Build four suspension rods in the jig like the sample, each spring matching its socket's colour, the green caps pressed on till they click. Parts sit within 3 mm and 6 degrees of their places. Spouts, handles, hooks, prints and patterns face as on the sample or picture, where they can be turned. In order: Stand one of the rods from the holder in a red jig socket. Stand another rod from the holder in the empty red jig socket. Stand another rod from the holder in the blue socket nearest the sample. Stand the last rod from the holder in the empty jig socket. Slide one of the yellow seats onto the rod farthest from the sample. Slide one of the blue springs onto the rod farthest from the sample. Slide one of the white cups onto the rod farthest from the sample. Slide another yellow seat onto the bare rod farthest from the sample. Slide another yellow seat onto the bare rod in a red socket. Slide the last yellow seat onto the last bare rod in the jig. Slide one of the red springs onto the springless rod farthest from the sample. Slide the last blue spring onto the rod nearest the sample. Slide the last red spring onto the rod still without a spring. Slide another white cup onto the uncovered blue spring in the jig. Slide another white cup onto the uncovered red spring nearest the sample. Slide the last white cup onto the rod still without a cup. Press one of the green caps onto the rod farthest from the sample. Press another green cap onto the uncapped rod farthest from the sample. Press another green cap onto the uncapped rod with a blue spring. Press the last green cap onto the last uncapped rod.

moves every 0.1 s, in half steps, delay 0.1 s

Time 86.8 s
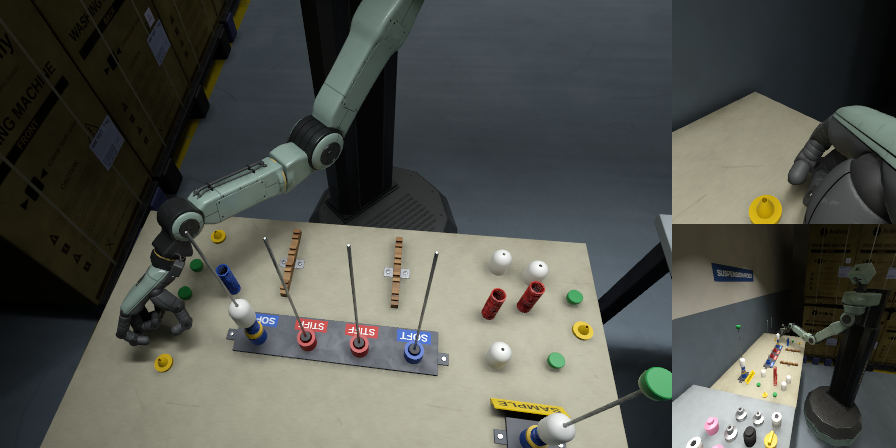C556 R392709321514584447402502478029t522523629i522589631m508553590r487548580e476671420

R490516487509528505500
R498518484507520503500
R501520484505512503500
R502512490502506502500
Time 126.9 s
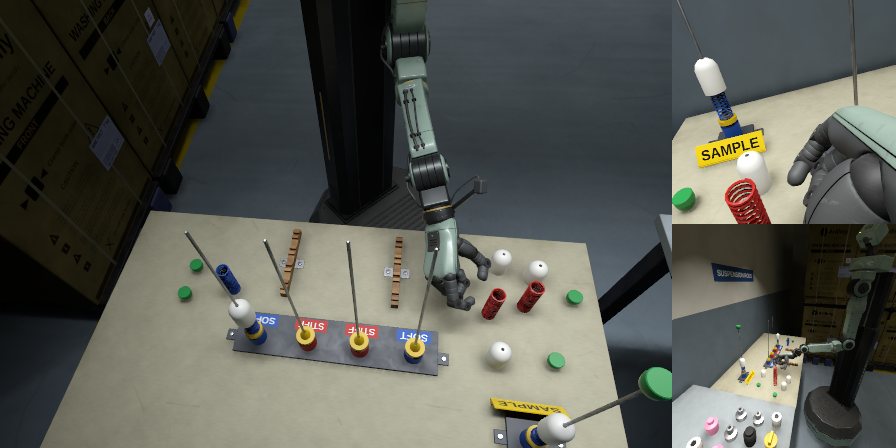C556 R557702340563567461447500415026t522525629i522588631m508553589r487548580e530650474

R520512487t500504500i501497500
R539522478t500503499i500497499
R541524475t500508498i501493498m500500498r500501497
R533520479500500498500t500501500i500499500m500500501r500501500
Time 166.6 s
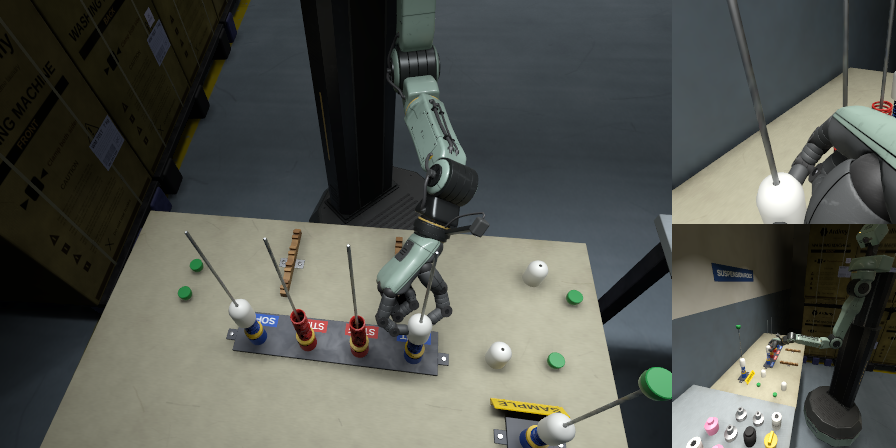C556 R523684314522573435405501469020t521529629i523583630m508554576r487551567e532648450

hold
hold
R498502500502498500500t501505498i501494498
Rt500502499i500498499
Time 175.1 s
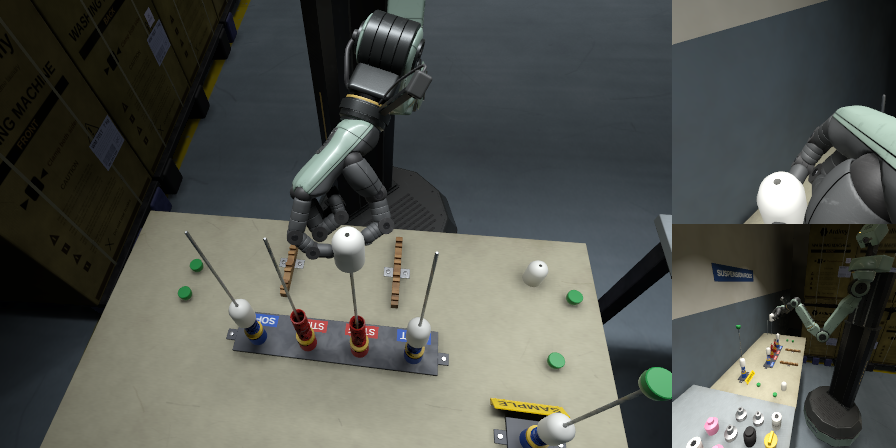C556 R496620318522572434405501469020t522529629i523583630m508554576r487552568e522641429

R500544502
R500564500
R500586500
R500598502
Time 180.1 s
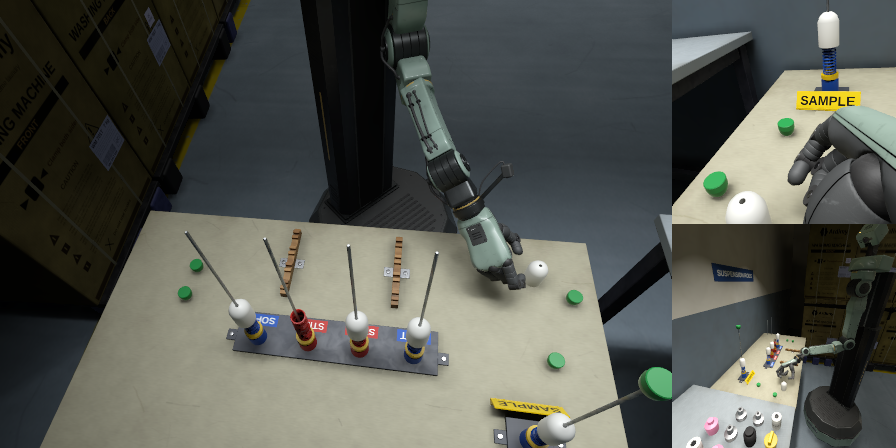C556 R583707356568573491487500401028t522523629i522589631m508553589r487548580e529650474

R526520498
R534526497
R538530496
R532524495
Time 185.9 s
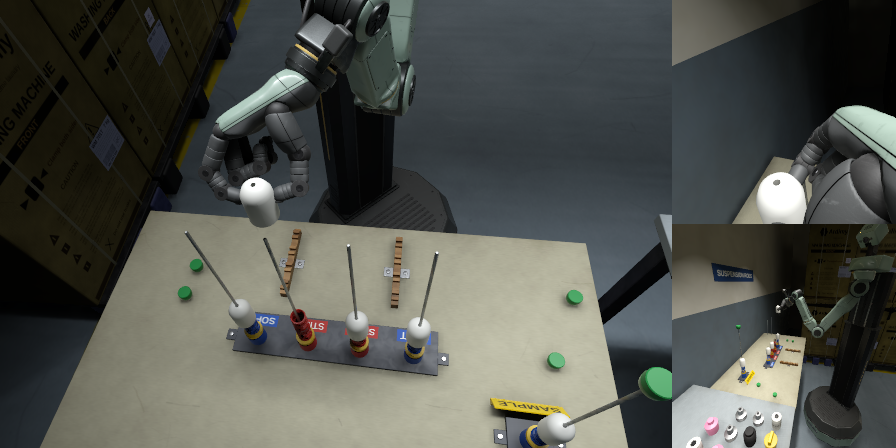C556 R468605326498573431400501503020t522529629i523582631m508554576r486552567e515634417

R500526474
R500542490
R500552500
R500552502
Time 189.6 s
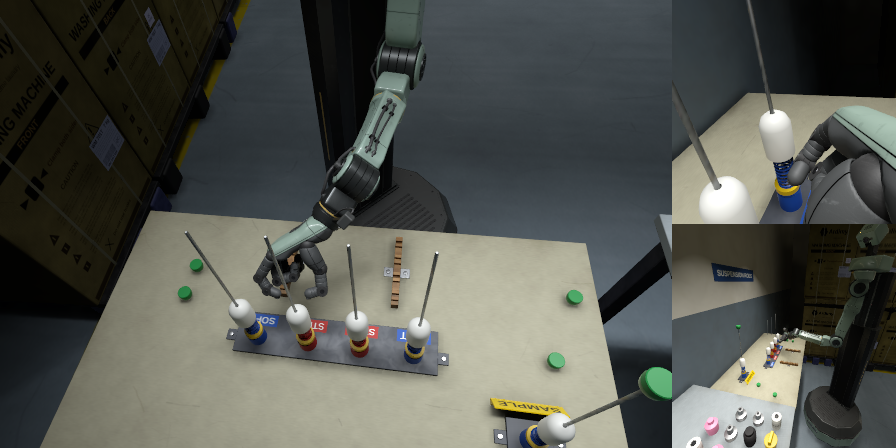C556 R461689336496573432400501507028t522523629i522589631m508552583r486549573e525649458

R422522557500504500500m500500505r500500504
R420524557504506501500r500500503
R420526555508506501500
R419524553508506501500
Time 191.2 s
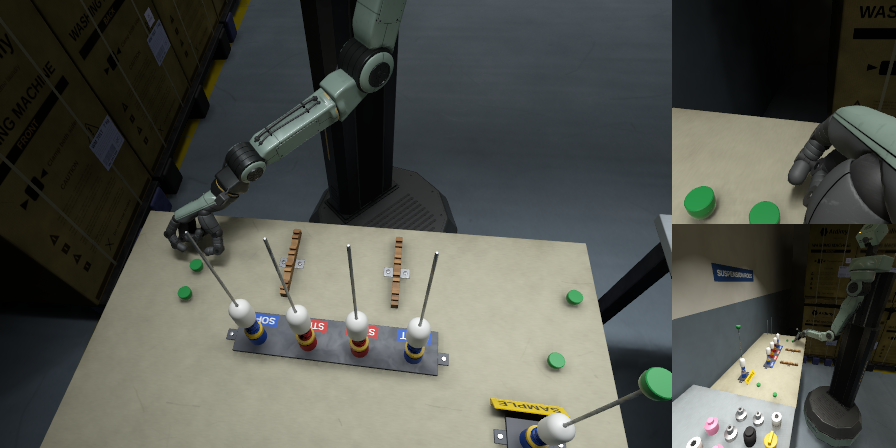C556 R400712375488581442402500521028t522523629i522589631m508552589r487548579e505646453

hold
R500500500
R499504496t500503500i500496500
R498510490t501504500i501495500
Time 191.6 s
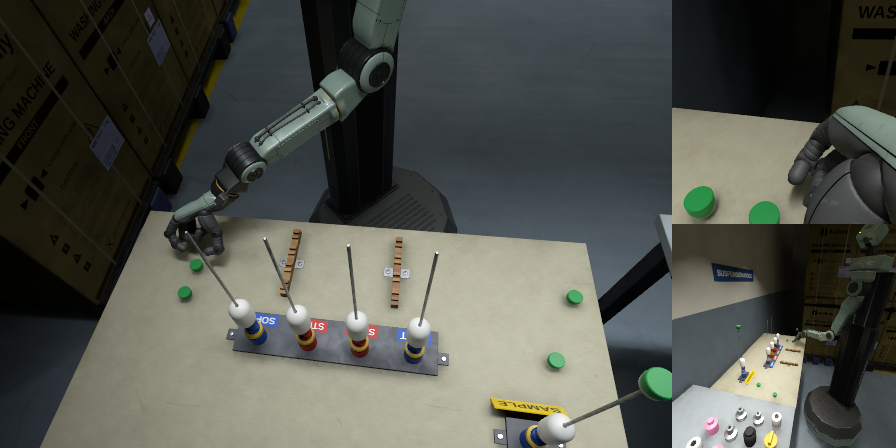C556 R400712375488581442402500521028t522523629i522589631m508552589r487548579e505646453

R498514486
R496516486t500501499i500499499
R496516488t500503499i500497499m500500499r500500499
R498514488t500501500i500499500m500500501r500500501
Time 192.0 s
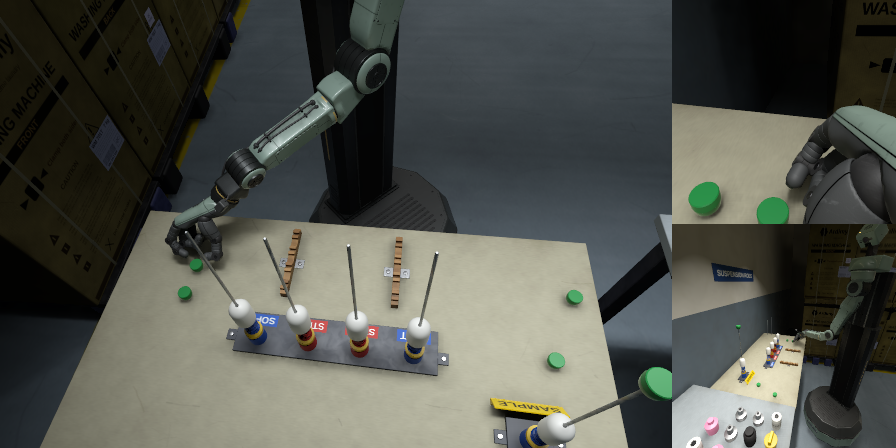C556 R399715372488581442402500521022t522527629i523584630m508552589r487548579e503645451

R498514488i500498500m499500500r500500501
R498514488t500500501i500501500m500500501
R498510490i500501500
hold
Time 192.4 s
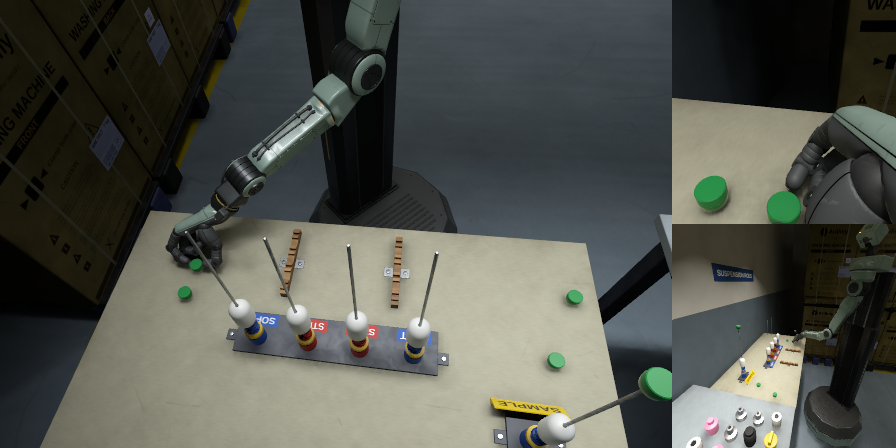C556 R399718369488581442402500521020t522528629i523583630m508552589r487548580e500643448

R500502500
hold
hold
Rt500504499i500497500
Rt500505499i500495500
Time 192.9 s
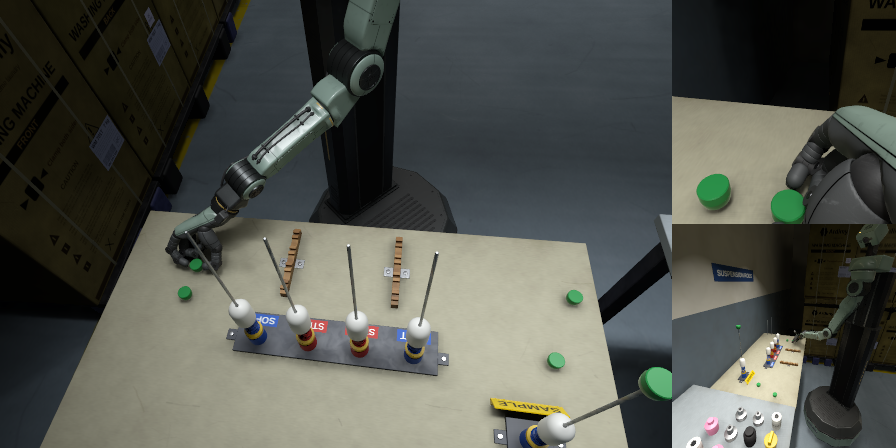C556 R399719369488581442402500521020t522528629i523584630m508552590r487548580e500643447

Rt500505500
Ri501495500
Rt500497500i500500501
Rt500502498i501496498m500500498r500500498
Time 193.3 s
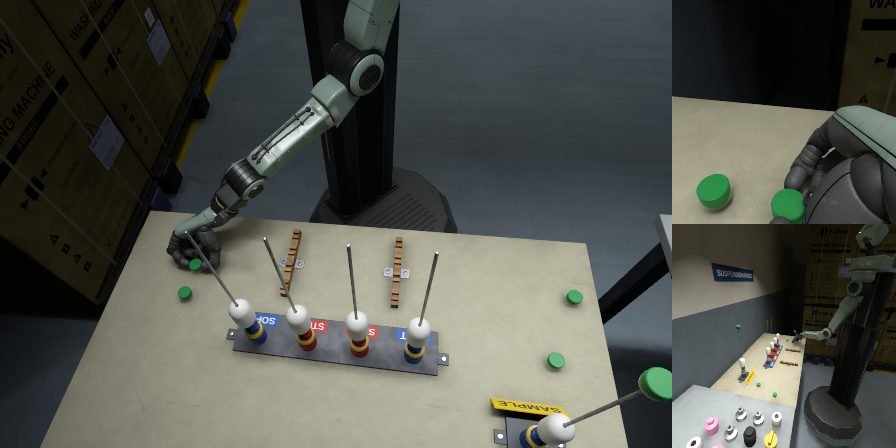C556 R399719369488581442402500521013t522533629i523579631m508552590r487548580e500643447

Rt501508496i502492496m500499496r500500496
Rt501512496i502488495
R502488500i501490496m500500496r500500496
R504468497t501512496i502487495m500500496r500500497
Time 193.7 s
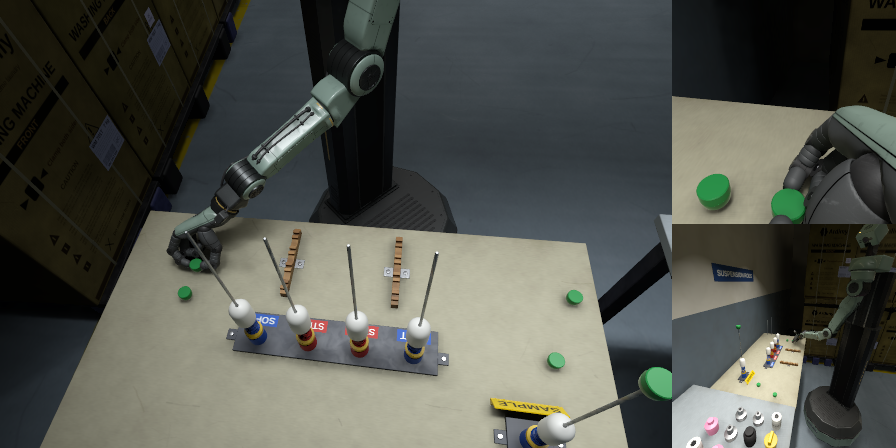C556 R399718369488581442402500521011t523534628i524577630m508551586r487548576e500643448

R509446493500498502500t501512496m500500496r500500497
R520426483500494500500m500500496r500501497
R529414477500492500500m500500496r500501497
R532410475500492500500
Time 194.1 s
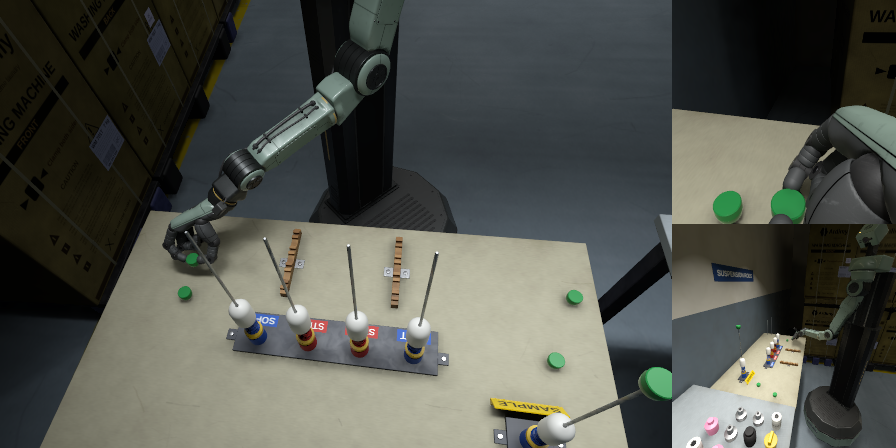C556 R402705366489581442402500518011t523535628i524577630m508552581r487549572e506645451

R534408472500492500500m500501497r500501497
R532408471500492500500
R532408471500492500500
R534408472500492498500m500502498r500501498
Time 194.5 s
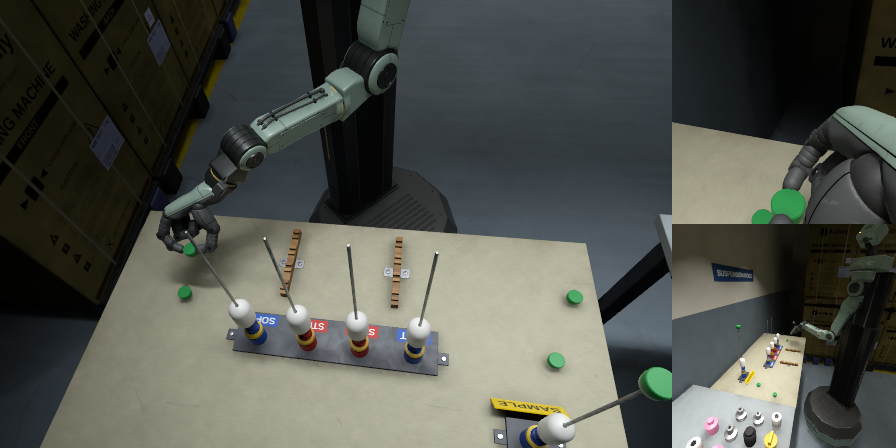C556 R410684361492581442401499513011t523535628i524577630m508552577r487550569e509646451

R534408472500492498500
R534408470500492500500
R534408470500492500500
R534408470500492500500
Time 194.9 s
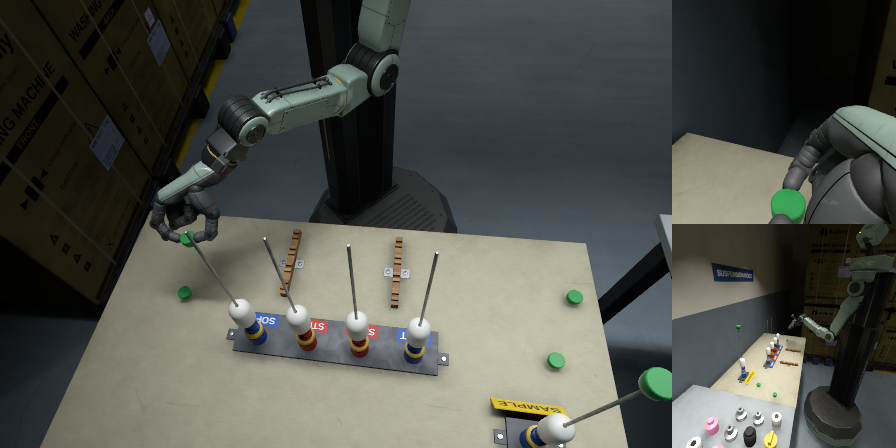C556 R417666355495581441400499508012t523535628i524577630m508554575r486551567e509646449

R534408468500490498500
R534408470500488498500
R534408470500488500500
R534406468500488500500
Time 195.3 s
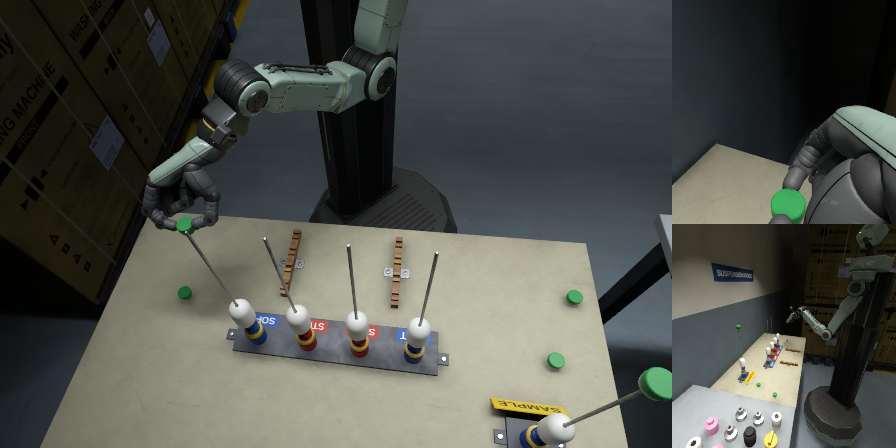C556 R426644348499581441400499500012t523535628i524577630m508554575r486551567e505643441

R534408468500488500500
R534408468500490498500
R534410468500490498500
R534412468500488500500
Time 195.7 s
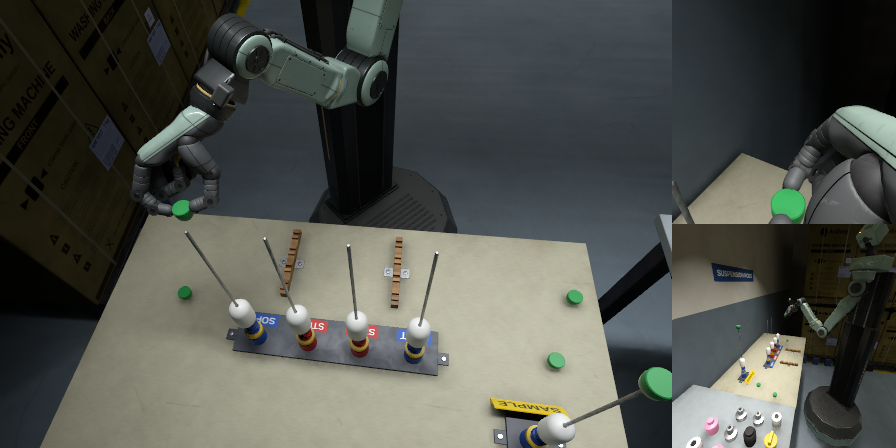C556 R433623341504581441400500493012t523535628i524577630m508554575r486551567e499637430

R528424471500490500500
R520446475502494500500
R512470484500496500500
R505488493
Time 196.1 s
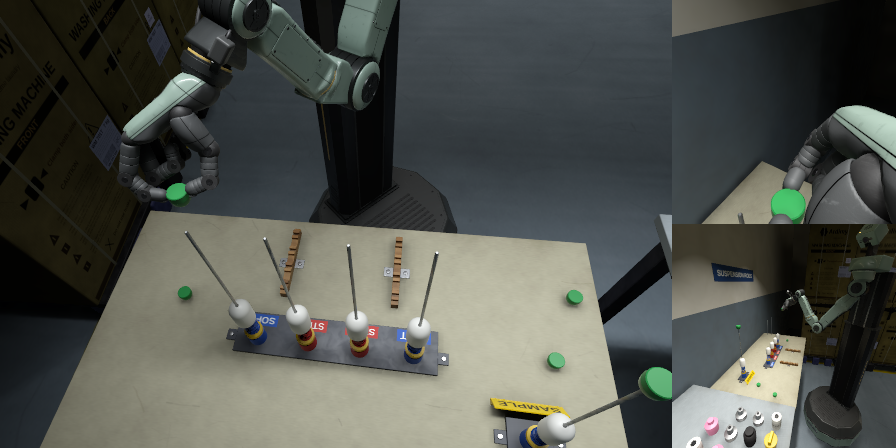C556 R439608335507581442401499487012t523535628i524577630m508554575r486551567e496631421

hold
hold
hold
R504500477500500498500
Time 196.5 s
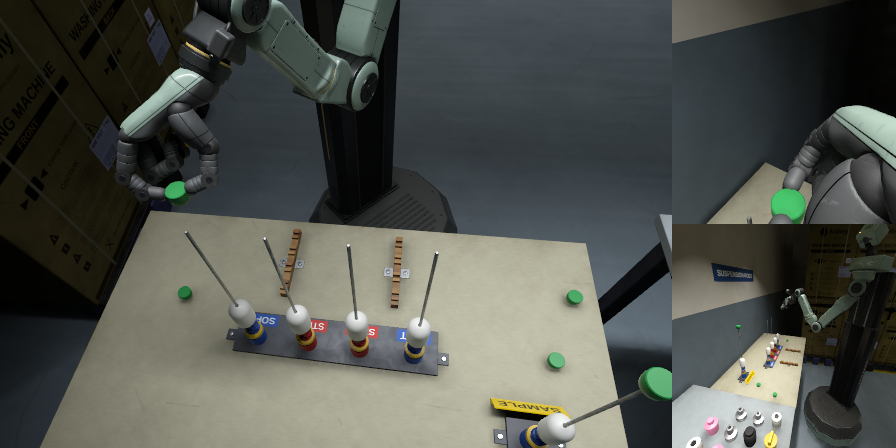C556 R439608335508581442401499486012t523535628i524577630m508554575r486551567e496631421

R507502454502500498500
R509508452
R506514463
R503518481
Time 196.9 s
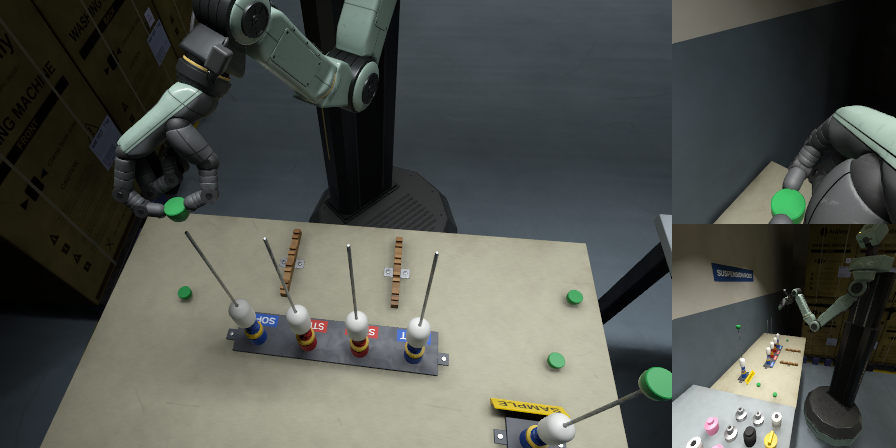C556 R441609327509581443401501486012t523535628i524577630m508554575r486551567e496628417

R501520496
R500522502
R500524500
R502522498
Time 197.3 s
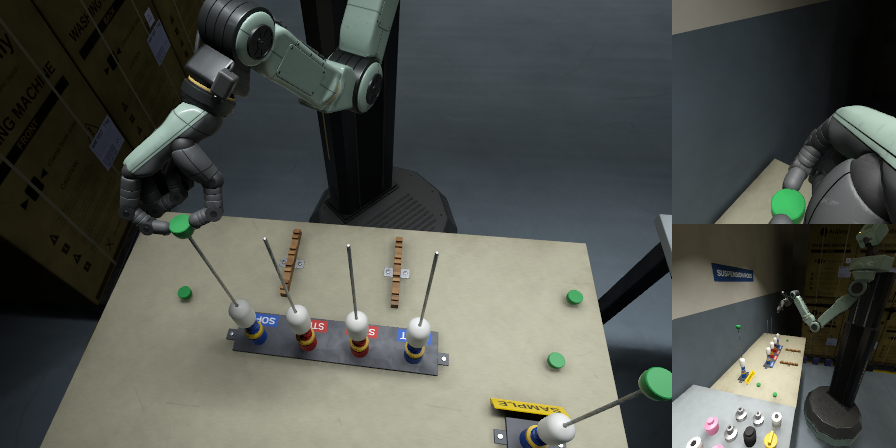C556 R441614325509581442401500486012t523535628i524577630m508554575r486551567e498630418

R502518498
hold
hold
R500512498
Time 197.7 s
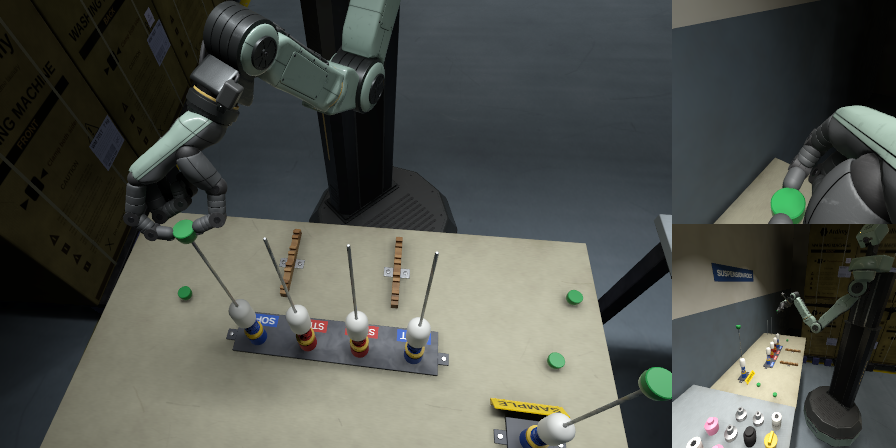C556 R441616325508581442401500486012t523535628i524577630m508554575r486551567e499631419

hold
Rt501508498i501490496
R500508500502502498500t500503499i500496499
R500508500502504498500t500499500i500500501
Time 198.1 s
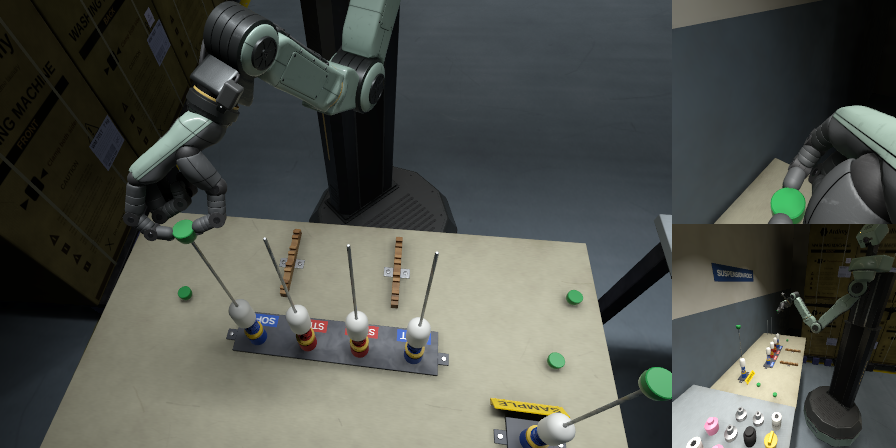C556 R441616325508581442401500486012t523535628i524577630m508554575r486551567e499631419

R502506498i500501500
R502504498502504500500t500499500
R502502500500504500500t500499500i500501499
R500496502500504500500t500496501i500502500
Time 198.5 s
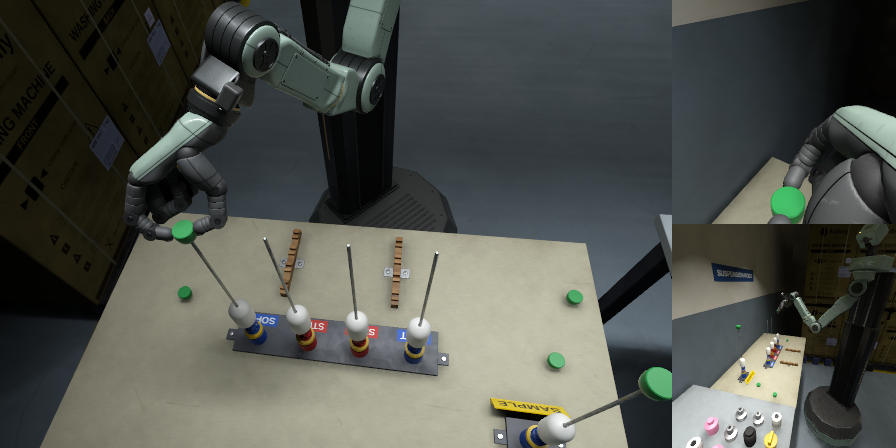C556 R441616324507581442401500489014t524533628i524579630m508554575r486551567e499631419

R498484514t500494502i500504500
R496476527t500495500
R491490534t499499500i499503500m500499506r500498505
R489514536i499501500m500497509r500497508
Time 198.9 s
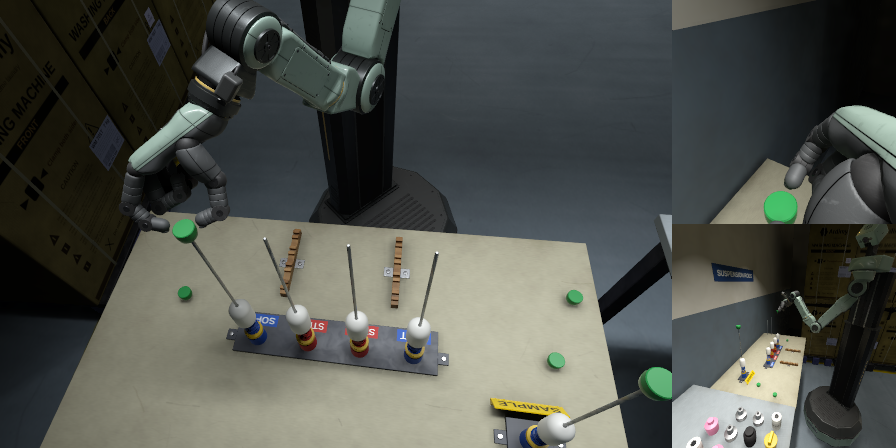C556 R441613328506581442400500491022t524528629i524583630m508554575r486551567e499631419

R484546543m500498509r500497508
R479570550m500500507r500499507
R476584552m500501505
R472590551r500501503
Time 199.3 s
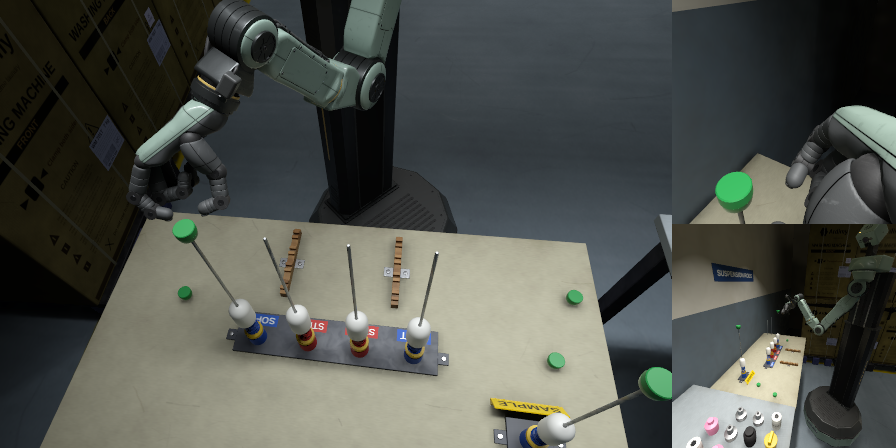C556 R437625338506581442400500490020t523529629i523584630m508552587r487548577e502639432

R469592547
R466592542500502500500m500500501
R463592532
R457594525500504500500
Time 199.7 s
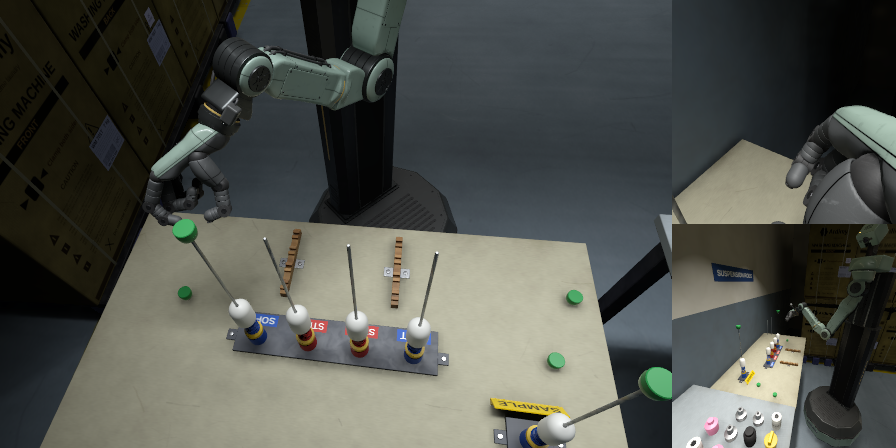C556 R429645348506581442400501491021t523529629i523584630m508553589r487549579e506644445

R452592520498506500500
R450592516498508502500
R450590514500508502500
R452592514500510500500
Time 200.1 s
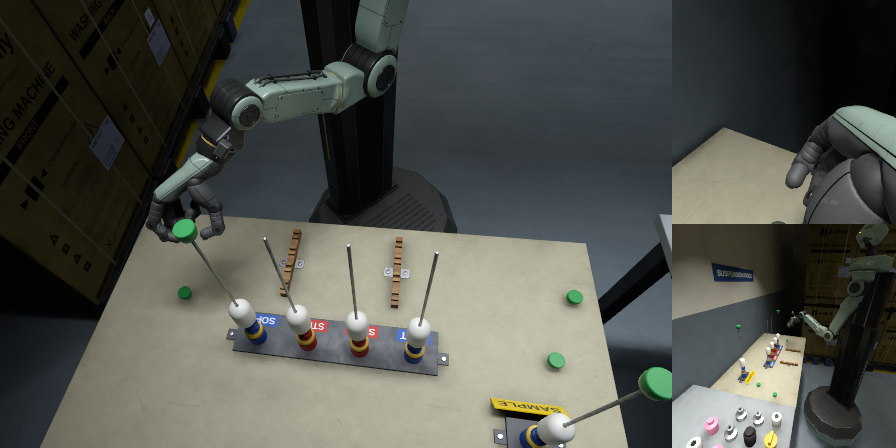C556 R418666353504581441400500494021t523529629i523584630m508553589r487549579e506645449

R452592514500512500500
R452592516500512502500
R452592516500512502500
R454592513500512502500
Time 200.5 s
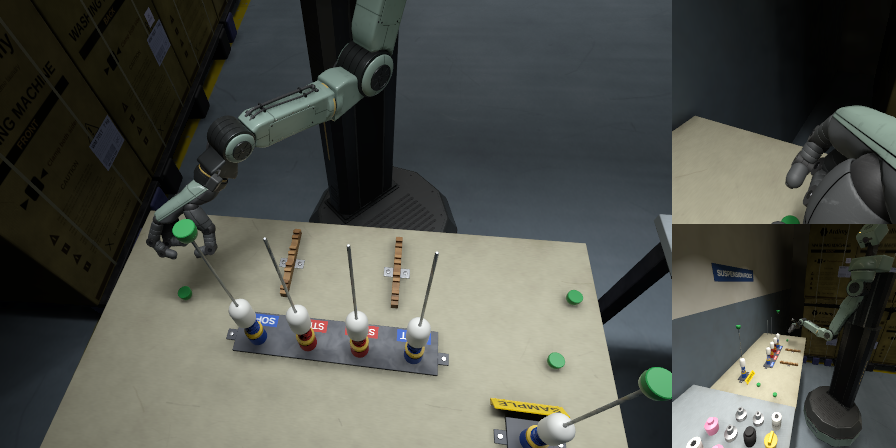C556 R407687356499581441400501502021t523529629i523584630m508553589r487549579e503644448

R457588511500512502500
R460582506500512502500
R469568499500510502500
R481550493
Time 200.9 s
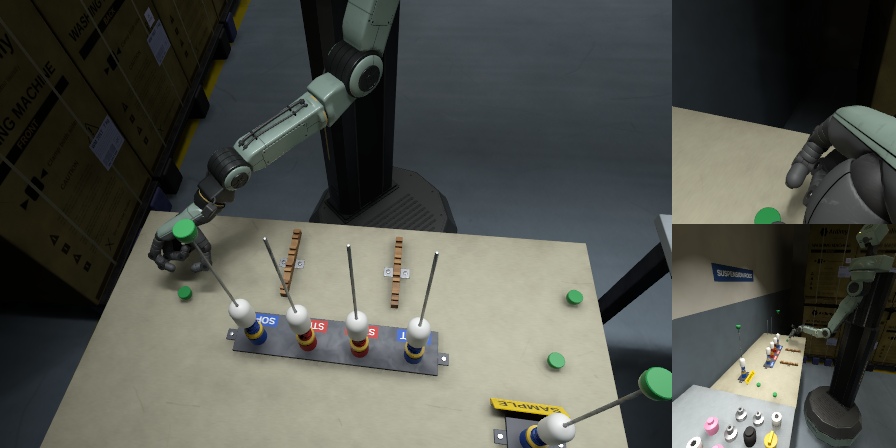C556 R398707358494581441401501510021t523529629i523584630m508553589r487549579e496641443

R491526491
R497506496500502500500
hold
hold
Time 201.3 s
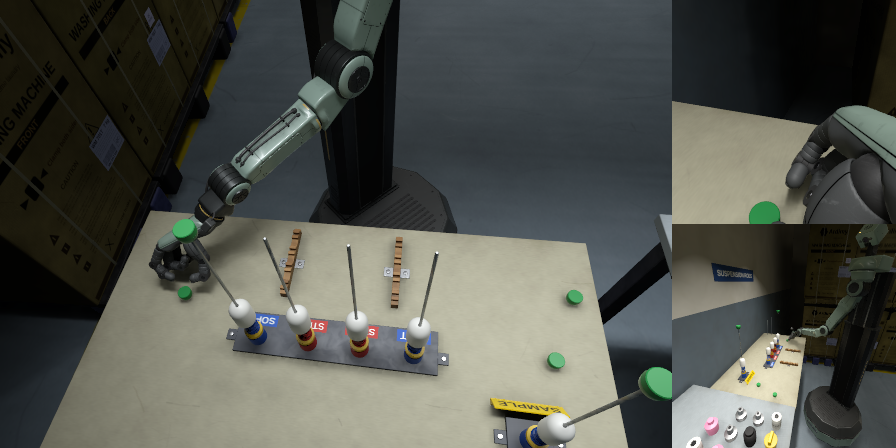C556 R396712357493581441401500512021t523529629i523584630m508553589r487549579e494639441

R498514486
R496530472
R495532470
R496526476
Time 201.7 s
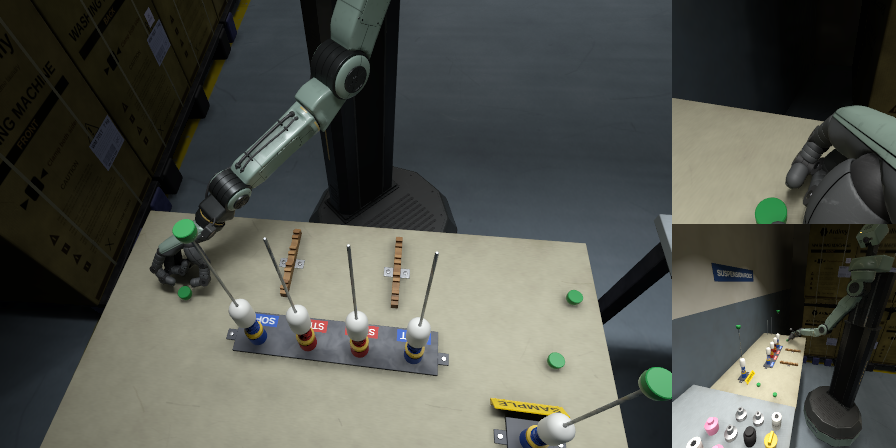C556 R396716353493581441401500512021t523529629i523584630m508553589r487549579e489635436

R498514488
hold
hold
hold
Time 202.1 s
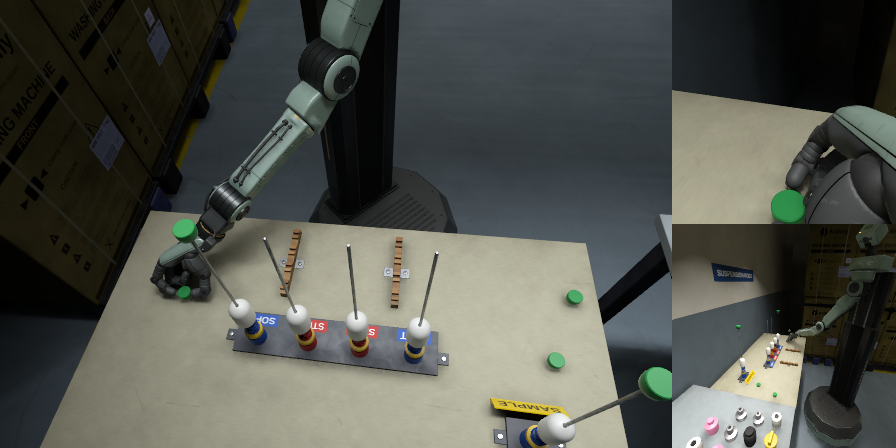C556 R395719351493581441401500512021t523529629i523584630m508553589r487549579e487633433

Rt500502500i500498500
Rt500505500i500495500
hold
Ri500495500
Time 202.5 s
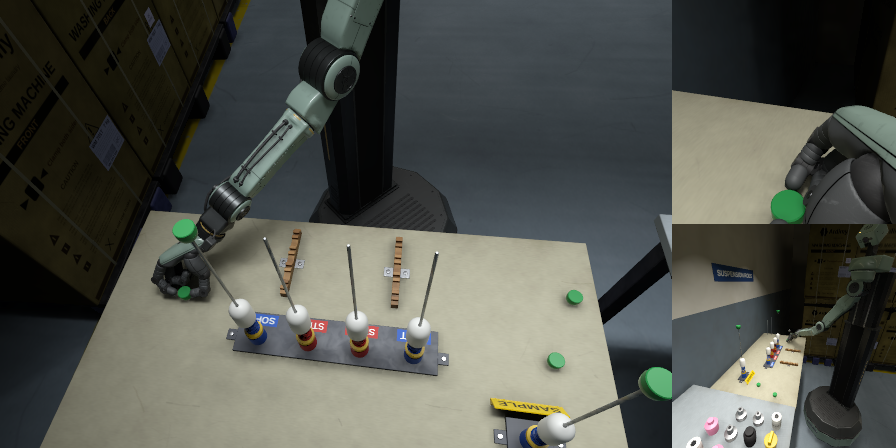C556 R395719351493581441401500512015t523532629i523580630m508553589r487549579e487633433

Ri501495500
Rt500499499i501498499
Rt500505497i501494497m500500497r500500497
Rt501511495i502490495m500499496
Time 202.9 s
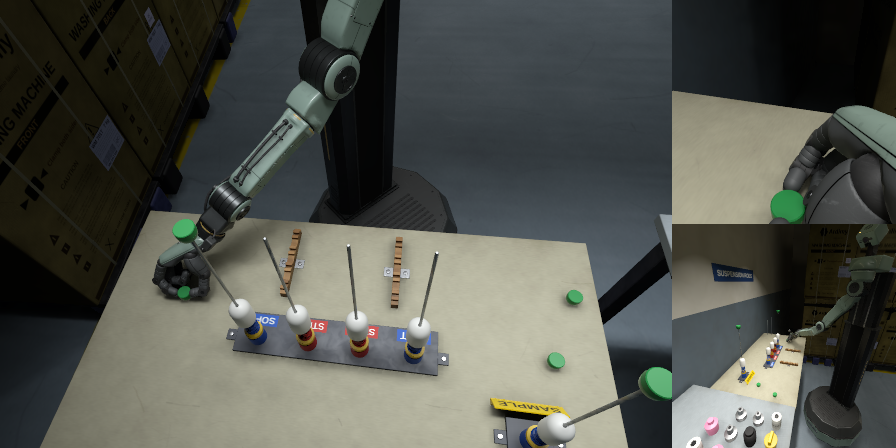C556 R395719351493581441401500512014t522532628i524577630m508553589r487549579e487633433

R500496500t501511496r500500496
R502480500t501512496i502488495m500500496r500500497
R506462499m500500496r500500497
R519448495500498500500i502487495m500500496r500500497
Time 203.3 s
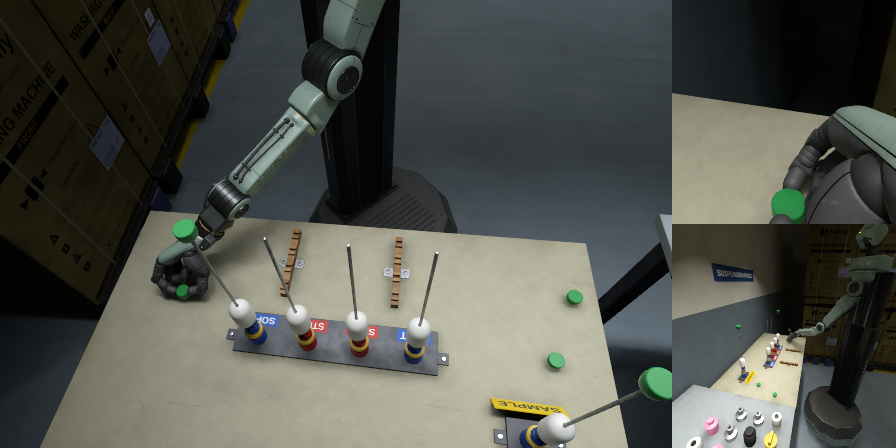C556 R396714351493581442401500512011t523535628i524577630m508552583r487549574e490635436

R531444493m500500496r500501497
R537440492500496502500
R543432491500496500500m500500496r500501497
R549424488500496500500
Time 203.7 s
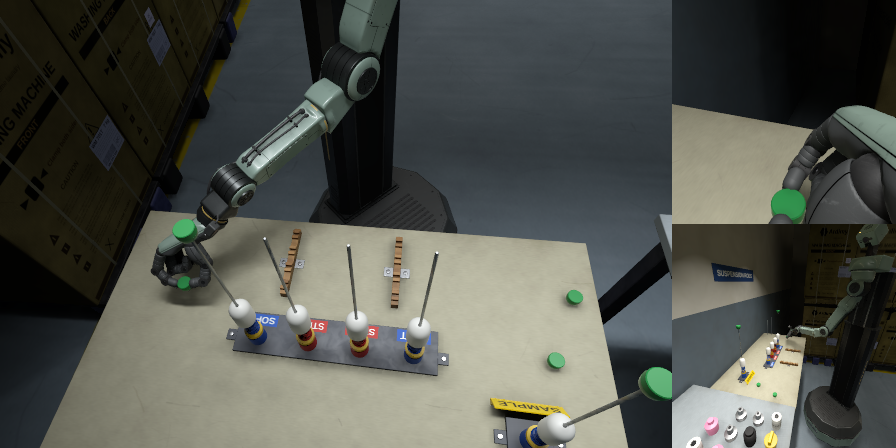C556 R404700349494581442401500510011t523535628i524577631m508552579r487550571e499641441

R551420488500496500500m500501498r500501497
R555418487
R557416487500496500500m500502499r500502498
R557416487
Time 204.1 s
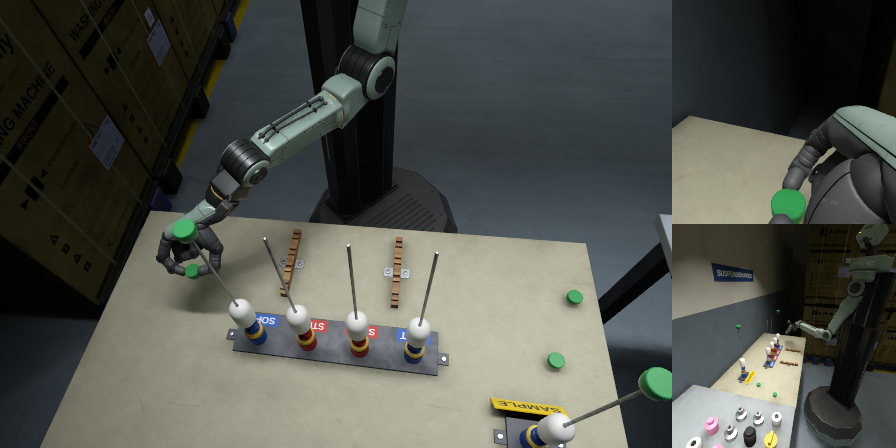C556 R416682347495581442400499508012t523535628i524577631m508553576r487551568e507644445

R557416489500496498500
R557416489
R557416491
R557416491
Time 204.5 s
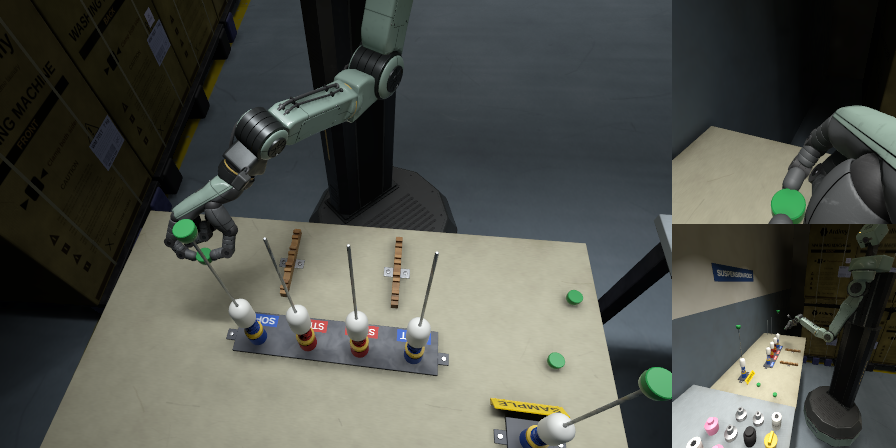C556 R429663345496581441400500507012t523535628i524577631m508554576r487552567e511646446

R557418491
R557416491500498500500
R555416491500496500500
R555416487502492498500
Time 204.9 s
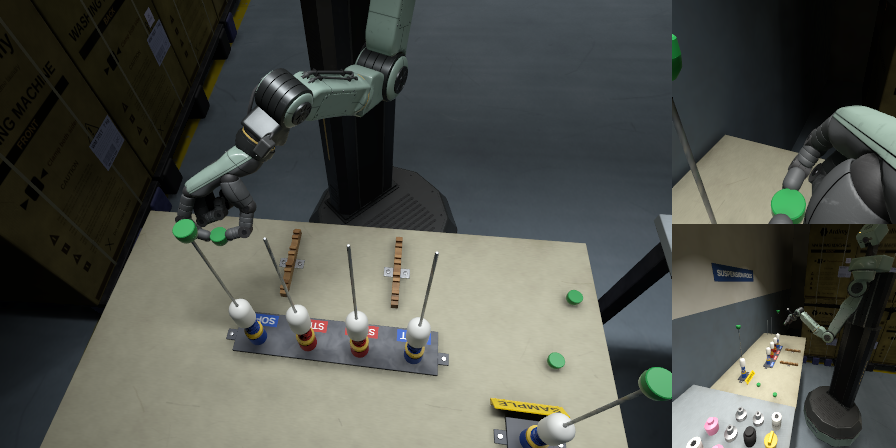C556 R441647344496581441400499506012t523535628i524577631m508554576r487552567e513645444

R554414483502488498500
R551414480500484500500
R549416474500478500500
R546416471500472500500
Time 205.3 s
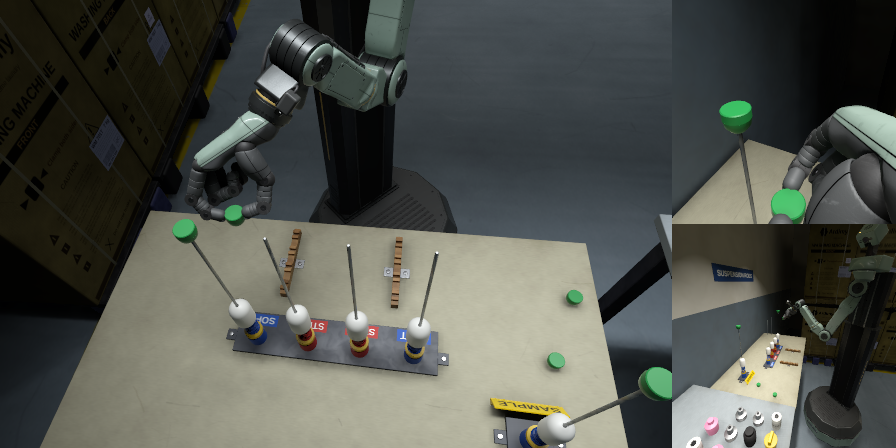C556 R455626340503581442400499494012t523535628i524577631m508554576r487552567e511642434

R543416465500468500500
R541424463500470498500
R532444469500476498500
R518464475500484500500
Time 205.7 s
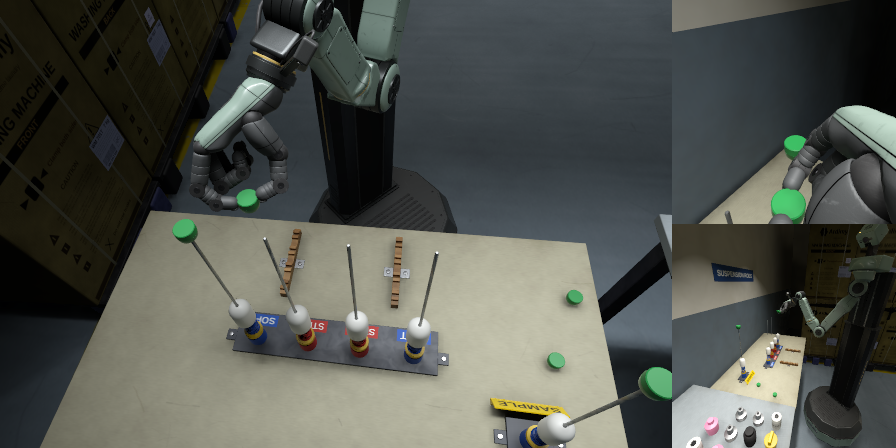C556 R463611333515581443403499474012t523535628i524577631m508554576r487552567e507637425

R508482487500492500500t502511496
hold
hold
R501500496
